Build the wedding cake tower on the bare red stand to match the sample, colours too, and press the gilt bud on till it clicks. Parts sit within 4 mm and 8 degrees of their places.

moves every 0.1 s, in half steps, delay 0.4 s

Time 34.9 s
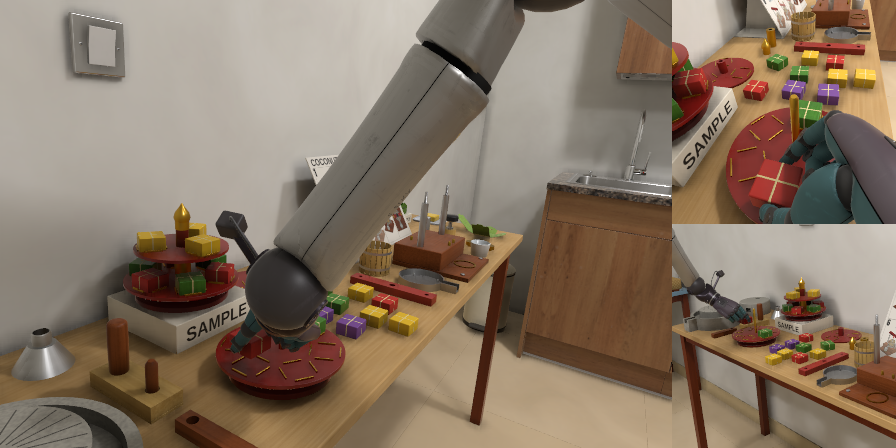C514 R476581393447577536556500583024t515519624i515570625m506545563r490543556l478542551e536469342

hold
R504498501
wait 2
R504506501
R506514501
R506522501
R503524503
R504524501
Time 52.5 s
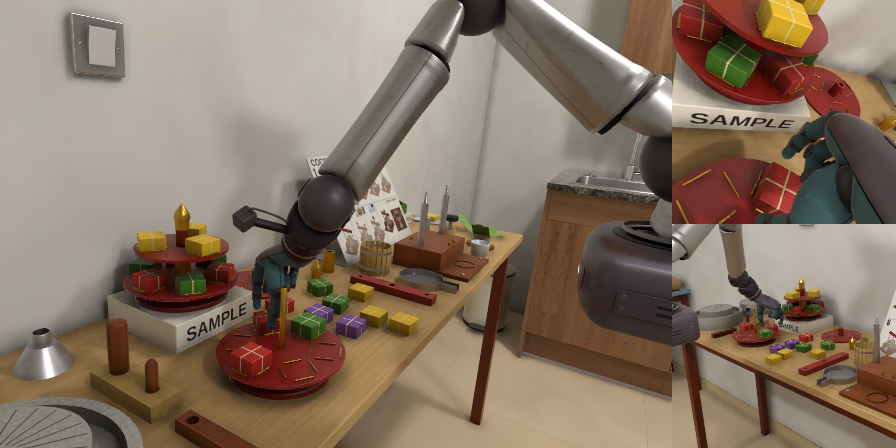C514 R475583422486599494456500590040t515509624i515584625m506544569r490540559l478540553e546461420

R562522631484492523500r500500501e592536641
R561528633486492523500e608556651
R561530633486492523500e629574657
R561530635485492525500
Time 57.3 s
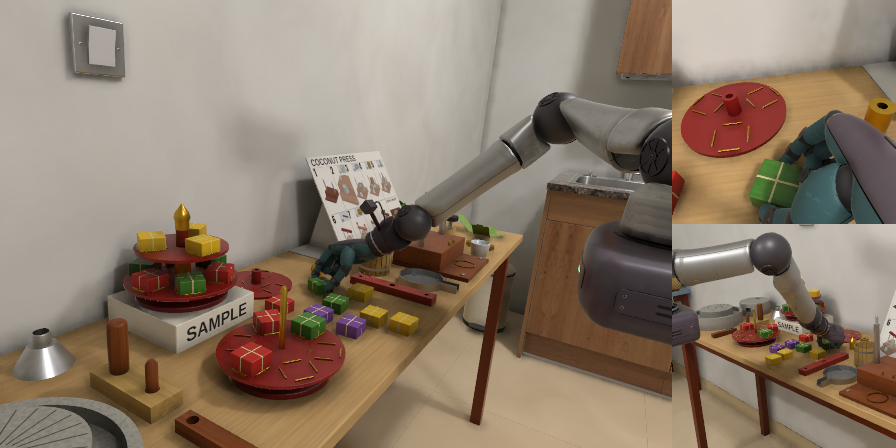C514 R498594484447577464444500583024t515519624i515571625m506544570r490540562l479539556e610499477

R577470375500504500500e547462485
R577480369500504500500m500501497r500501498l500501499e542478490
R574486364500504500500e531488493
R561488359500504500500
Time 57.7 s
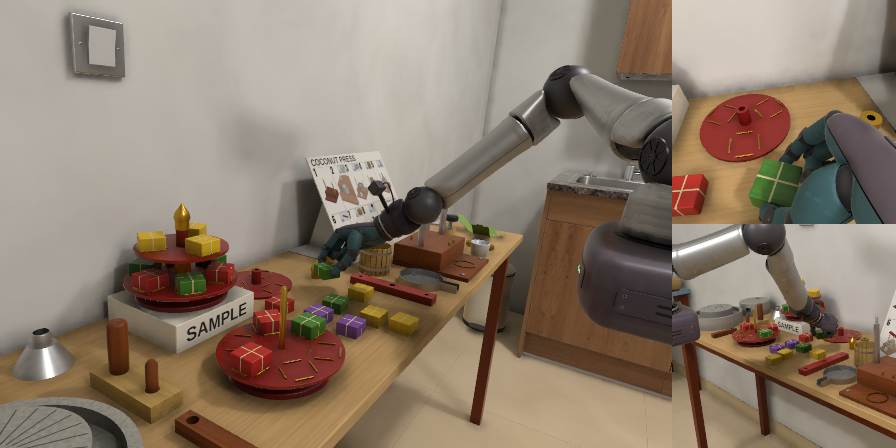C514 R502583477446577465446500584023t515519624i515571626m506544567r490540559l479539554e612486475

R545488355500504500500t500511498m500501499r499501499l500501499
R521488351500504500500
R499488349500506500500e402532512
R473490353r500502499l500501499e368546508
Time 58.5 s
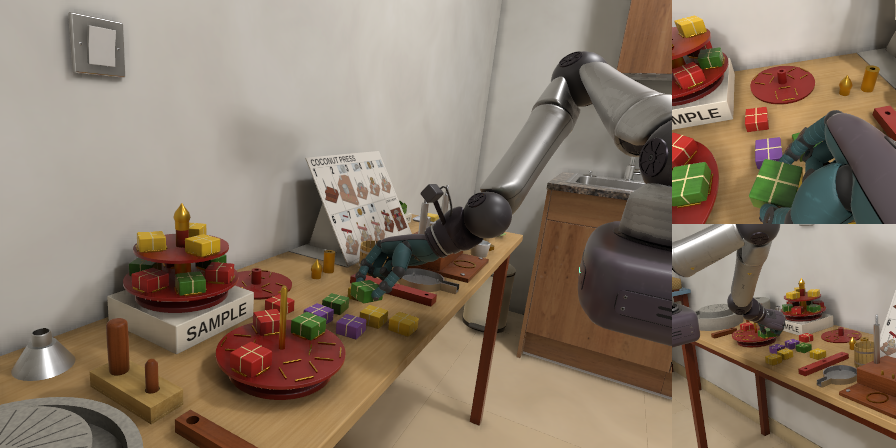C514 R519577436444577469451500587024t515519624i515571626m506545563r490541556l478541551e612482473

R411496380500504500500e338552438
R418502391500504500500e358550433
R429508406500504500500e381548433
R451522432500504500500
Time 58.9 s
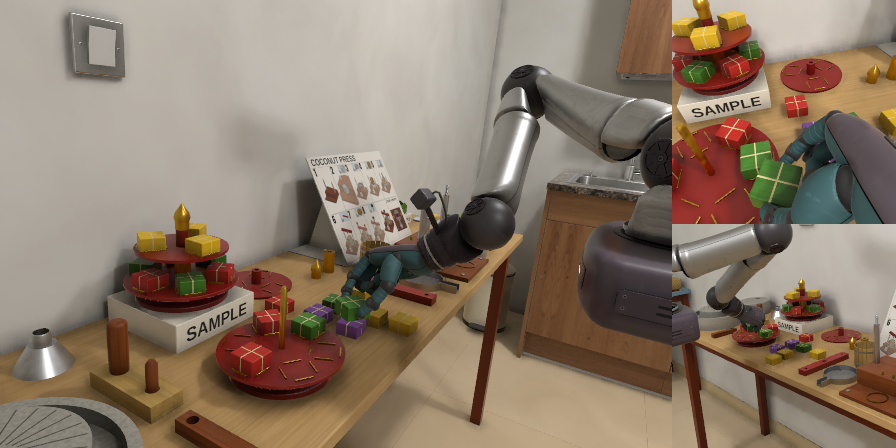C514 R508576413443577470453500588024t515519624i515571626m506545563r490543555l478542551e580492470

R471530460500504500500
R488528482
hold
R500506498
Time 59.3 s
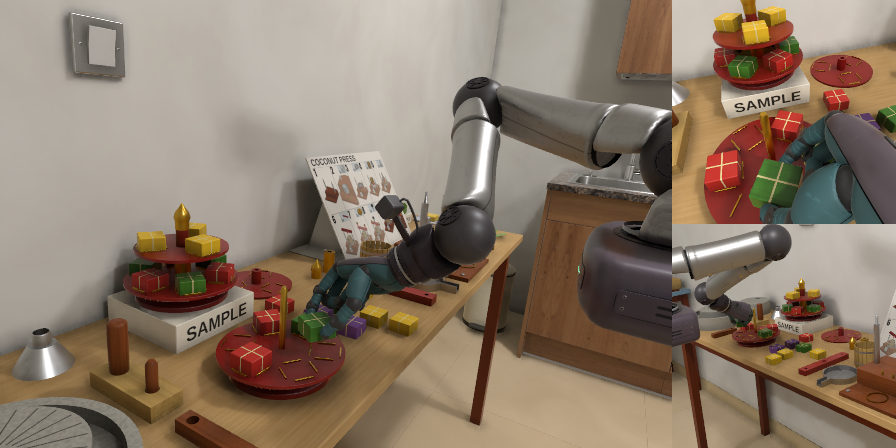C514 R496576398443577471455500589024t515519624i515571626m506545563r490543555l478542551e564498463

hold
hold
R500506500
R500512502500502500500
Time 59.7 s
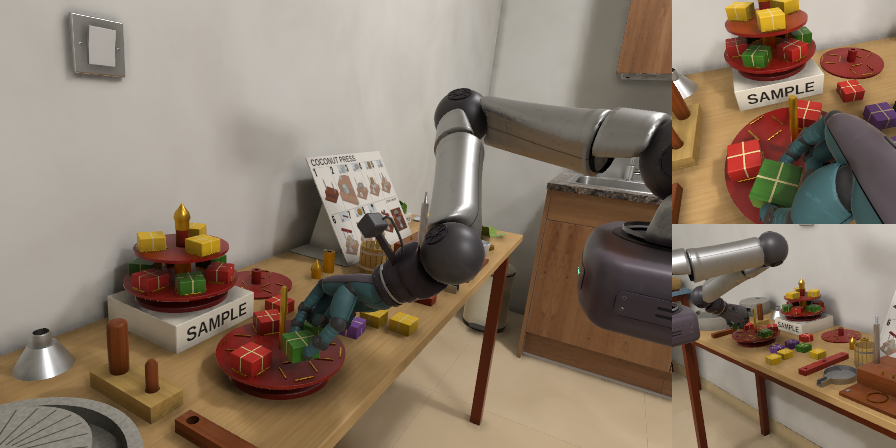C514 R492581393442577472456500590024t515519624i515571626m506545563r490543555l478542551e557503458

R500520502
R501524502
R502526500500502500500
R502522500
R502518500
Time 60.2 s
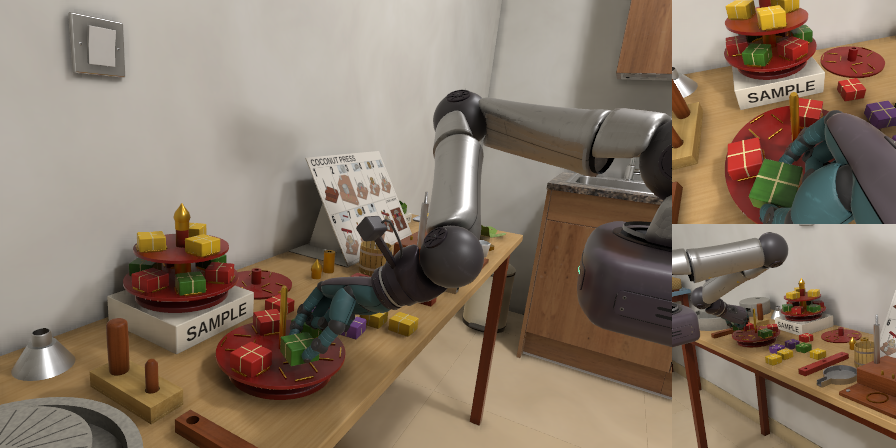C514 R492582393442577472457500590024t515519624i515571626m506545563r490543555l478542551e556504458

R502514500
R502510500
hold
hold
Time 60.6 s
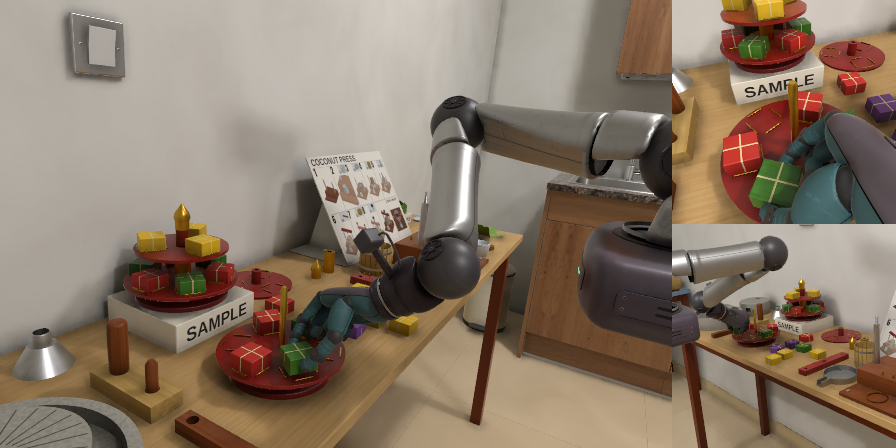C514 R492585393442577473458500591024t515519624i515571626m506545563r490543555l478542551e555506457

hold
Rt501506499i501494499
R502498500t499500500i499500500
Rt500498500i500502500
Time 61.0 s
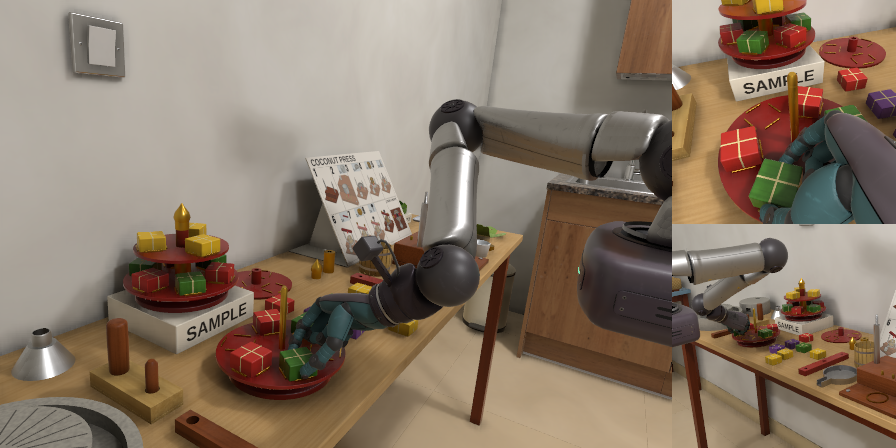C514 R492587393442577473458500591026t515518624i515572626m506545563r490543555l478542551e555507457

R502494500t500496500i500504500
R502480499t500490500i500512500m500499503r500499502l500499501
R500460498t500490500i500512500m500499506r500498506l501497503
R500434500500496500500t500495500r500499504l500498504e519454513
R501412502500488498500i500503500m500500506r500497504l501498506e535432517
R502388507502480499500m500500506r500499505e557404527
R504376517502472499500m500499505l501500504e584386534
R510390550505466497500i500499500e626382549
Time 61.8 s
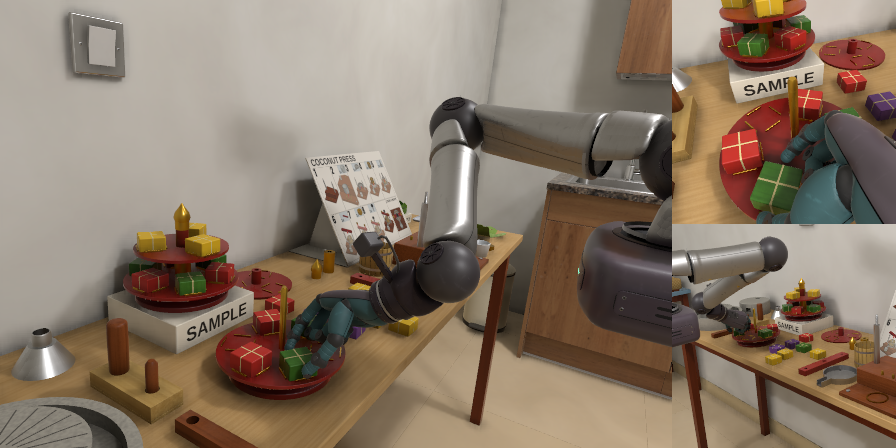C514 R492585393442577473458500591038t515510624i515582626m506544565r490542558l478541552e555506457

R518418585505462497500r500500502l500500502e660394553
R527464614505462497500m500500501e676426555
R531502630503466497500e670458547
R532532634503470497500e651488540
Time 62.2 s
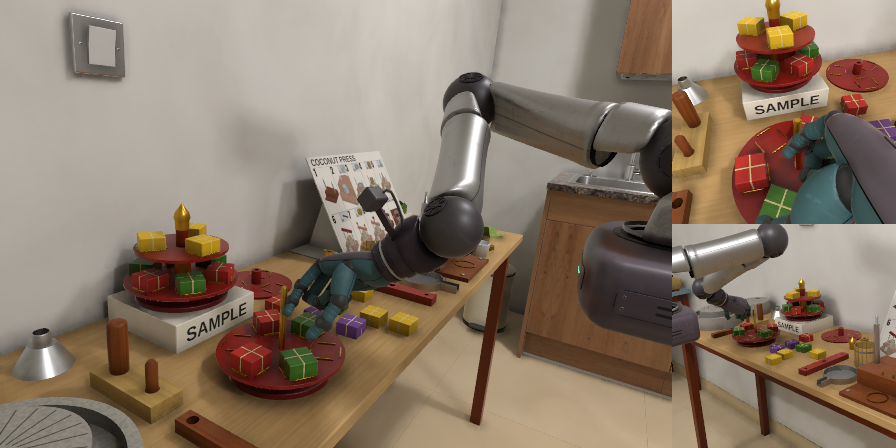C514 R492570394445578469451500587041t515509624i515585626m506544573r490540564l479539558e562493461

R529548635502472499500
R530558634502474499500
R530562634502474499500
R530564632503474497500
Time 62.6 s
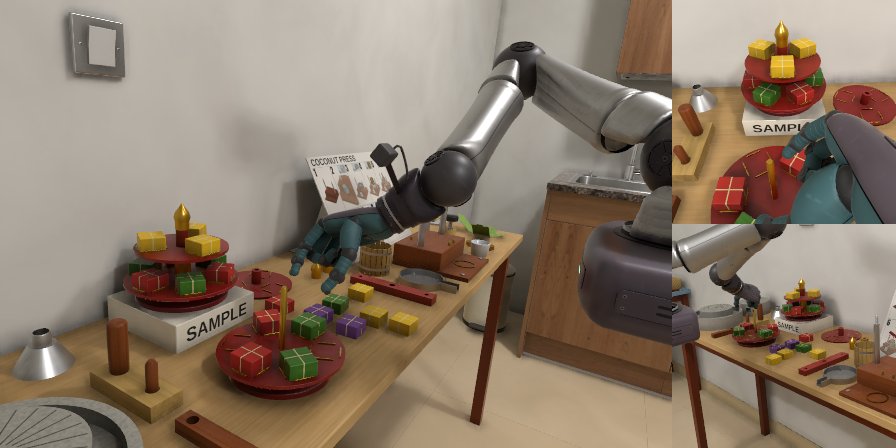C514 R495562408453579461435499576040t515509624i515584626m506543574r490540566l478539560e586480469

R530564632503474497500
R529564629503474497500
R530562627503476497500
R528558618503478497500
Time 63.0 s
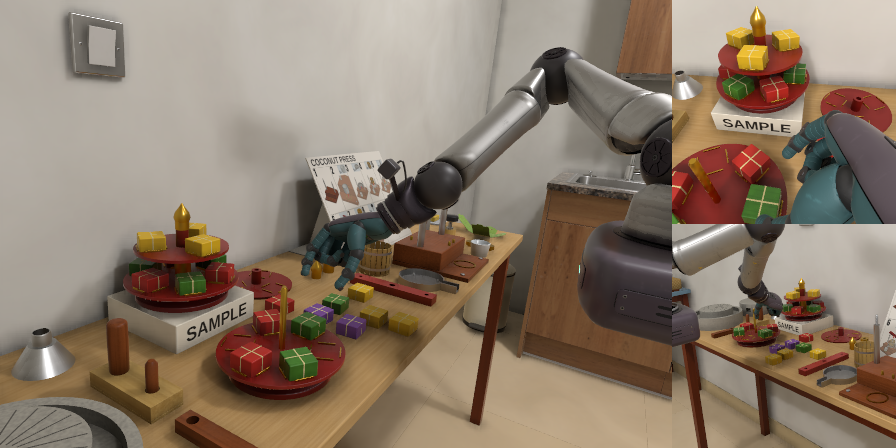C514 R500571431461581455423499564040t515509624i515584626m506543574r490540566l478539560e607482473

R525550605502480499500
R520542585502482499500
R516532566502486499500
R510520542
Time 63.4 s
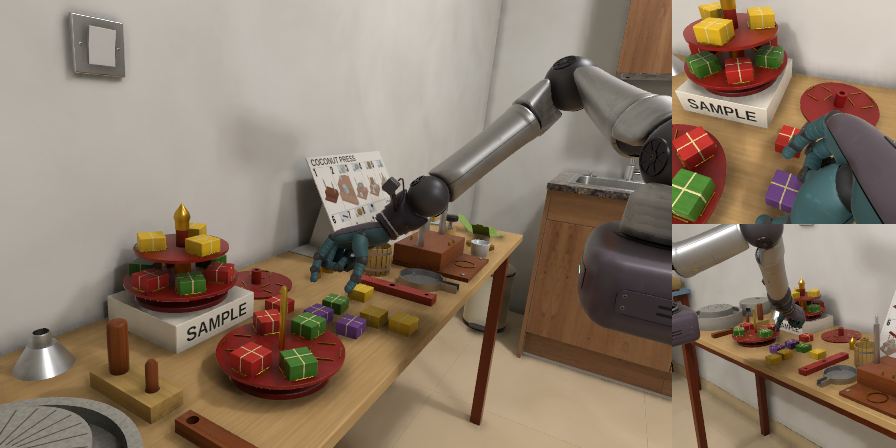C514 R504581451469582452415499553040t515509624i515584626m506543574r490540566l478539560e612485474

hold
hold
hold
R500500498500500500500
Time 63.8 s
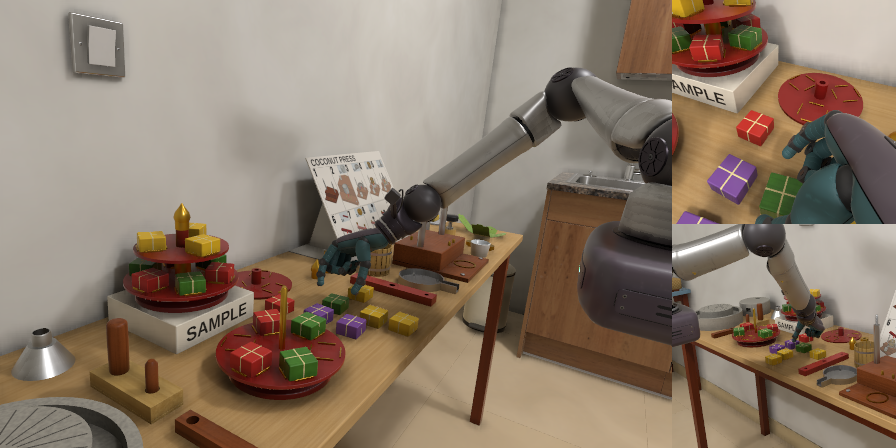C514 R507588464474583450411500545040t515509624i515584626m506543574r490540566l478539560e613489476

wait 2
R501506496
R500516492
R497526489
R495534486
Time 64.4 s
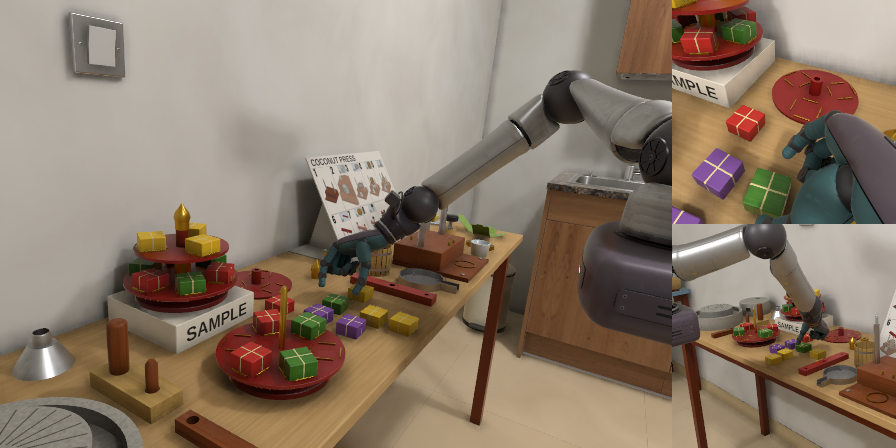C514 R507589466475583450410500544040t515509624i515584626m506543574r490540566l478539560e612490476

R495532488
R497528489
R498518493
R500510494
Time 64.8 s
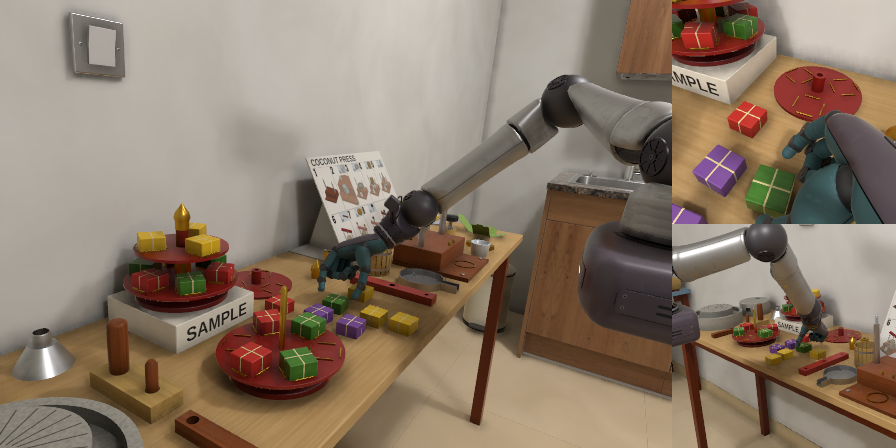C514 R507591465475583450410500544040t515509624i515584626m506543574r490540566l478539560e612491476

hold
hold
hold
hold
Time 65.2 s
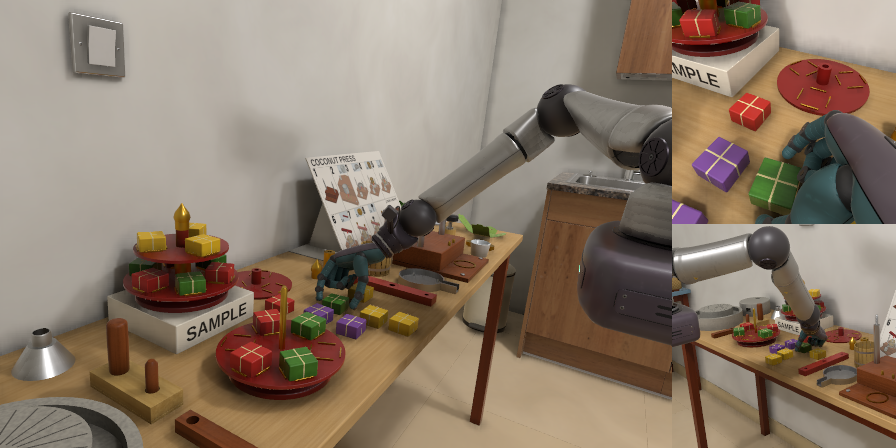C514 R506596464475583450410500544040t515509624i515584626m506543574r490540566l478539560e611496477

hold
hold
R500498498
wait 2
Rt500505500i500496500
hold
Ri500496500
Rt500504500i500495500
Ri500495500
Rt500504500i500495500
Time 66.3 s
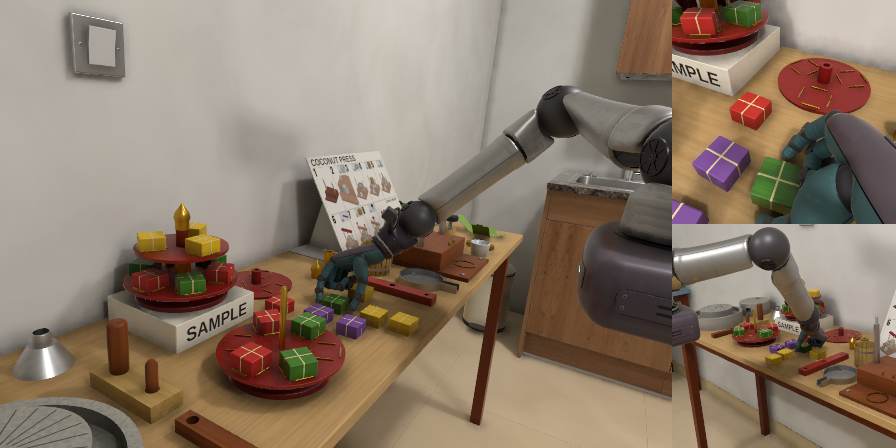C514 R506596464475583450410500544037t515511624i515582626m506543574r490540566l478539560e611496477

Rt500504500i500494500
Rt500504500i500494500
Rt500504500i500494500
Rt500501500i500497499
